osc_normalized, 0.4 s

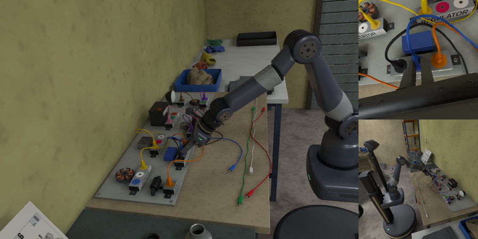R 654 167 46, 66 9 -74, 12 -99 -2, 12. Base. Camera 372 1089 684, 26 -85 -46, -96 -24 -11

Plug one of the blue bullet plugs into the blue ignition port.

[0.009, 0.003, 0.126, 0.000, 0.000, 0.000, 1.00, 0.000, 0.000, 0.000]
